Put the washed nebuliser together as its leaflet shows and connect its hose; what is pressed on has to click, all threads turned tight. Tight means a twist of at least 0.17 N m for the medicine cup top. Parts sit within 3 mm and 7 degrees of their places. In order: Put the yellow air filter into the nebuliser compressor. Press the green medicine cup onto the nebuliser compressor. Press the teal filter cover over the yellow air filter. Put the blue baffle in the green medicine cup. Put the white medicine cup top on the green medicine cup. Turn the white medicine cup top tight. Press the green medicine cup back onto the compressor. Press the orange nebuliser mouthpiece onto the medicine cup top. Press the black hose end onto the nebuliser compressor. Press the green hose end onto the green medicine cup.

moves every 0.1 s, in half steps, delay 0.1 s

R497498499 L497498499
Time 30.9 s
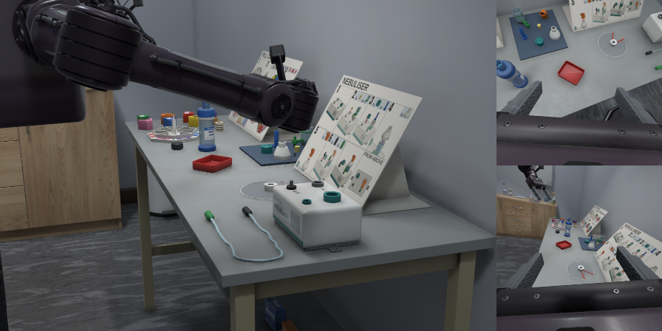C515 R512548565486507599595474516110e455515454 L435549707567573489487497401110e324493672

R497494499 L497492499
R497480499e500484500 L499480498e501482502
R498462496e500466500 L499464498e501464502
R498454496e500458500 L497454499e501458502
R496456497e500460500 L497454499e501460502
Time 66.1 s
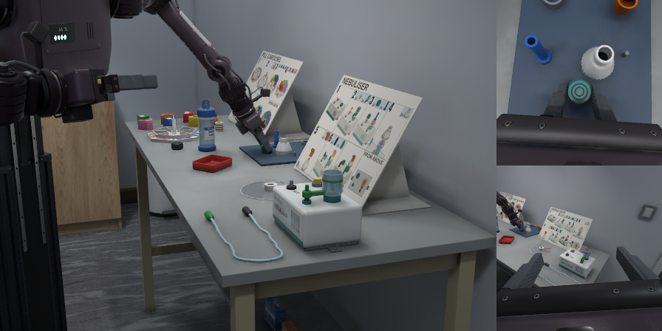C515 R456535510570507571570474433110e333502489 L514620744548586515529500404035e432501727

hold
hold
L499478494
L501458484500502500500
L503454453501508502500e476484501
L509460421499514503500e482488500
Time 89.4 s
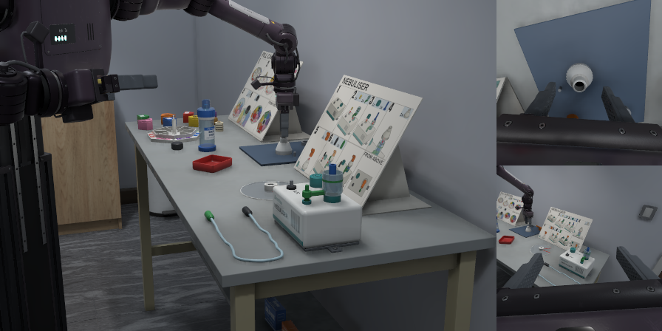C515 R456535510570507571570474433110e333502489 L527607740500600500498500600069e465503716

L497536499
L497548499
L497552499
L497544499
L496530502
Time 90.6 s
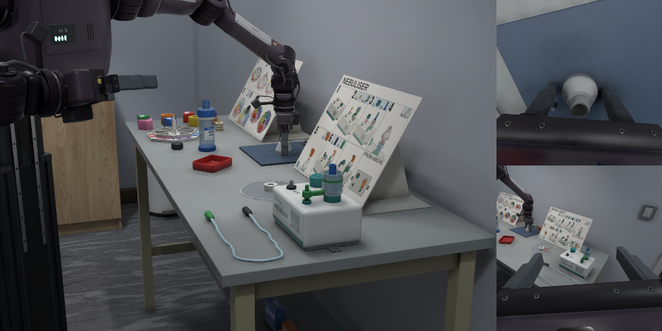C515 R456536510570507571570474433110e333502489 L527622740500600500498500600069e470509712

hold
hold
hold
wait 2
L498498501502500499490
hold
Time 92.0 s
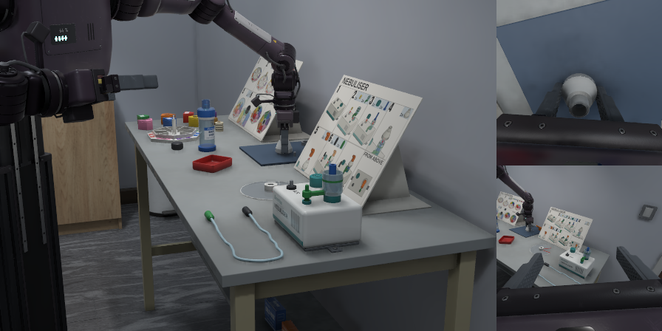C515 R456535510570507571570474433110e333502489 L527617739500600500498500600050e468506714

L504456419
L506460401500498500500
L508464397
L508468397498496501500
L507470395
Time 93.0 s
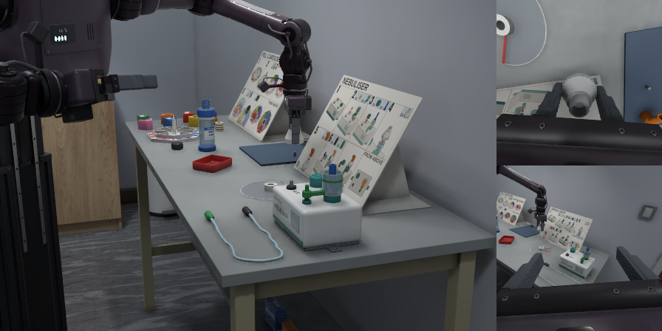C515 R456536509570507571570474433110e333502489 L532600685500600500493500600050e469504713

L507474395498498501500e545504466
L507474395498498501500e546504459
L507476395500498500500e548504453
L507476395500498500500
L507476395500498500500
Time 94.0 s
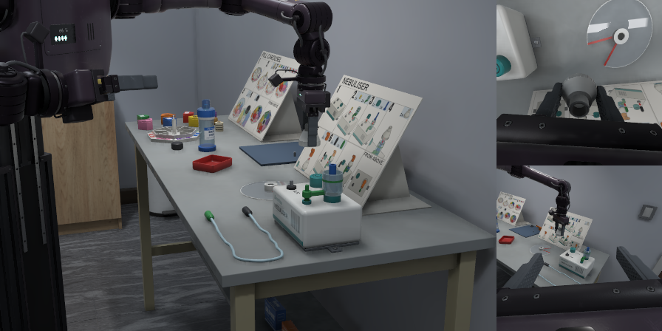C515 R456536509570507571570474433110e333502489 L538587626499600500488500599050e494500682

L508478397500498500500e531462397
L508478397500496500500e524474396
L509480394
L508484397499498498500
L508484397
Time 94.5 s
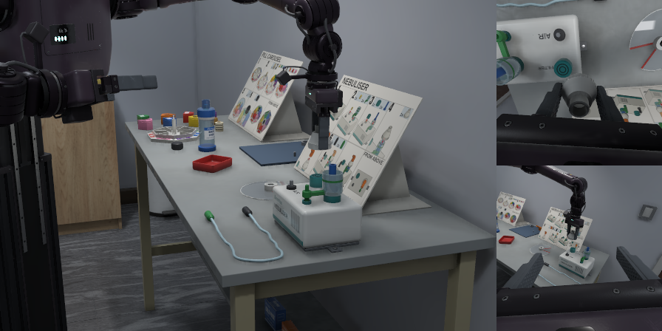C515 R456536509570507571570474433110e333501489 L541582596499600500486500599050e499494655

L507486395499498498500
L507490398500496500500
L507498407
L506506423
L503520458
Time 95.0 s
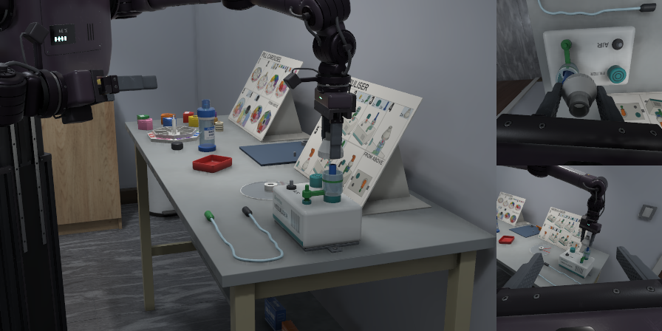C515 R456536509570507571570474433110e333501489 L543581569499600500484499599050e493497622

L500528491
L499520507497498499500
hold
hold
hold
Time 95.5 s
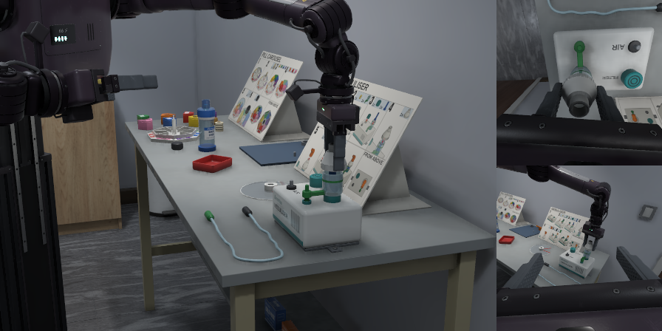C515 R456535509570507571570474433110e333501489 L544585568499600499483501599050e492500619

hold
hold
L496500509
L495500512
L495498512500500500500
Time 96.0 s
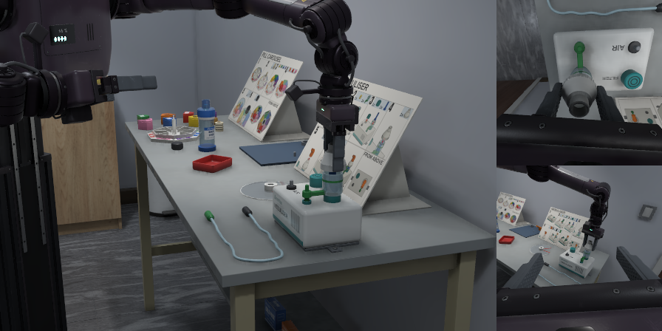C515 R456536509570507571570474433110e333501489 L543586568500600500483500599050e493500621

hold
hold
L495502503
L496506504
L496510506
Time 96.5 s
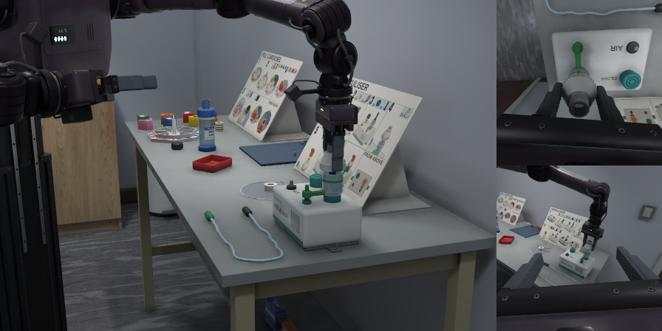C515 R455536509570507571570474433110e333501489 L543586568499600500483500599050e493501621

L496512506
L497514504
L497512504
L496508504
hold
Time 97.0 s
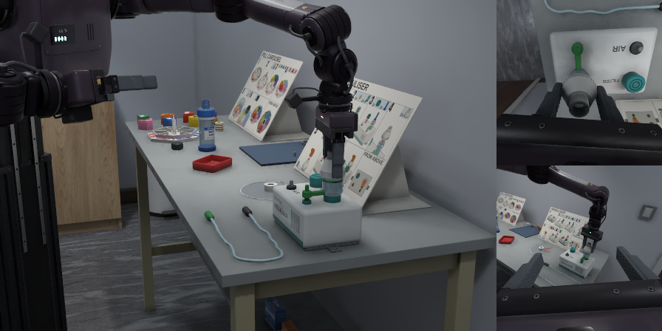C515 R456536509570507571570474433110e333501489 L543590568500600500483500599050e492503620

hold
L496500504500546500500e495488491
L496500504500592500500
L496500504500606500500
L496500504500608500500
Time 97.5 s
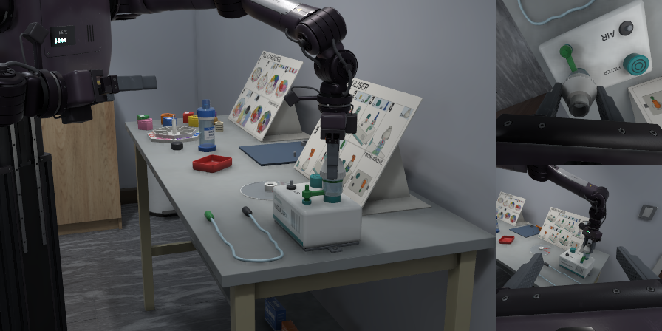C515 R456536509570507571570474433110e333501489 L543590568499600500536500593050e492499620

L496500504500610500500
L496500504500608500500e496498488
L496500504500608500500
L496500504500608500500e497502490
L496500504500608500500e495508489
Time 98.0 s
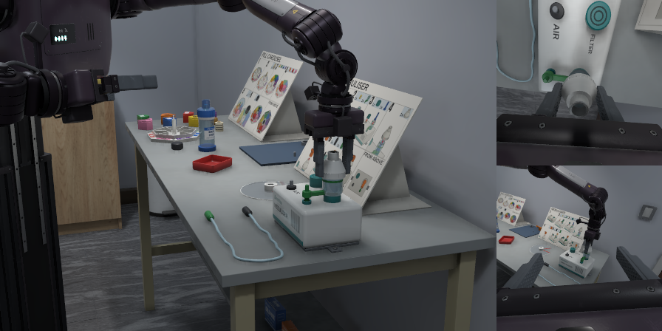C515 R456536509570507571570474433110e333501489 L543590568500600500599500516050e492496620

L496500504500608500500e495512491
L496500504500608500500e497510490
L496500504500608500500e495510491
L496500504500608500500e495510491
L496500504500608500500e496508493
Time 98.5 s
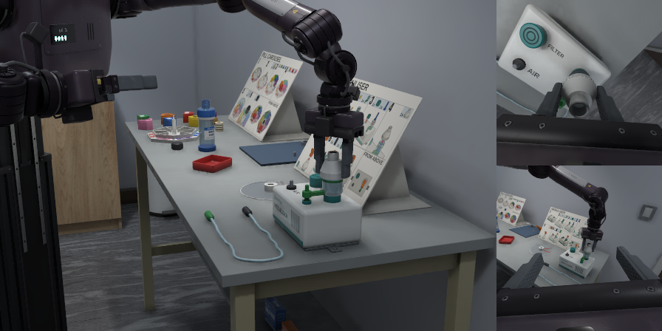C515 R456536509570507571570474433110e333501489 L543590568500600501564500423050e492496620

L496500504500608500500e494506492
L496500504500608500500e496506493
L496500504500608500500e496508493
L496500504500608500500e499508494
L496500504500608500500
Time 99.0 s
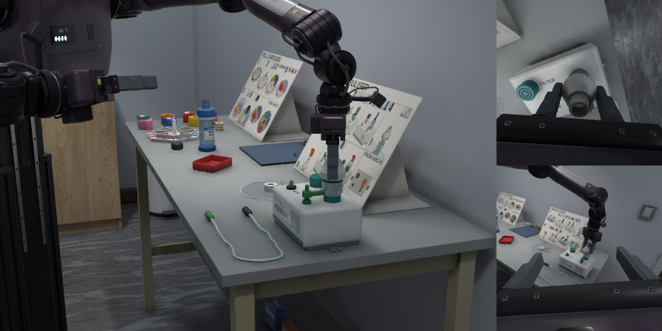C515 R456536509570507571570474433110e333501489 L543590568500600500457500410050e493496621

L496500504500608500500e494502492
L496500504500608500500e494512492
L496500504500608500500e496514493
L496500504500608500500e498508492
L496500504500608500500e495506491
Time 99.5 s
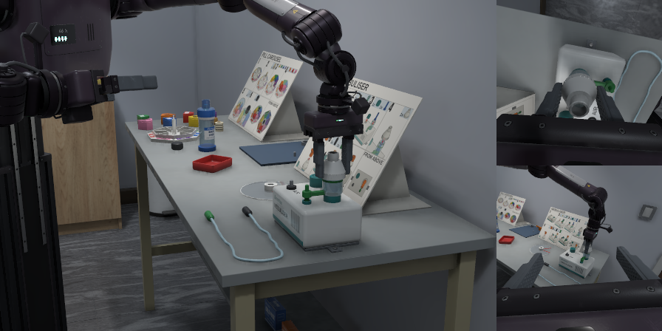C515 R456536509570507571570474433110e333501489 L543590568500600500402500480050e493496621

L496500504500608500500e493506490
L496500504500608500500e495506491
L496500504500608500500
L496500504500602500510e495494489
L496500504500564500500
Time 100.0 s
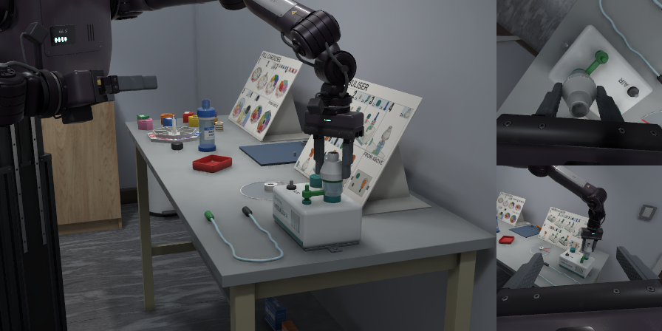C515 R456536509570507571570474433110e333501489 L543590568500600499431500573050e492494621

hold
hold
hold
hold
L500498504500492500500
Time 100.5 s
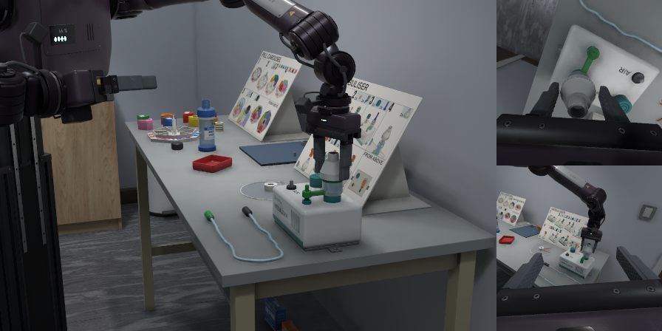C515 R455536509570507571570474433110e333501489 L543590568500600500439500579060e492494621

L500498504500456500500
L497496504500416500500
L496498504500398500500
L497498504499396498500
L498500505500394500500
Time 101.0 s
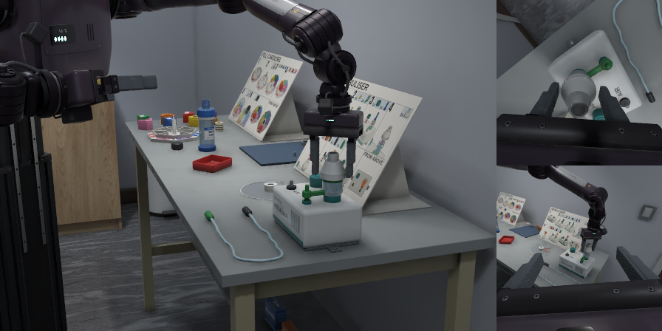C515 R456536509570507571570474433110e333501489 L543590568500600500402500518060e493498621

L498498505500394500500
L496500504500396500500
L496498504500396500500e494510488
L496498504500396500500
L497498504499396498500e495506491
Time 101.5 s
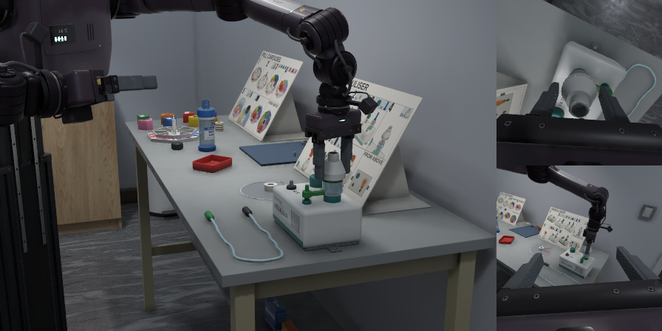C515 R456536509570507571570474433110e333501489 L543590568500600500432500426060e492502620

L496500506499396498500e498502492
L496498506500396500500e494500488
L496498504500394500500
L497498504500394500500e493506486
L497498504498394501500
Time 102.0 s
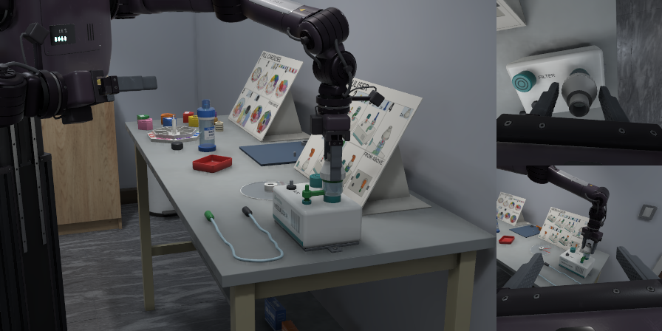C515 R456536509570507571570474433110e333501489 L543590568500600501526501403060e492502619

L496498504500396500500e494502488
L495500507500396500500
L496498506499396498500e496508493
L496500506500394500500e494502488
L496500506500402500488
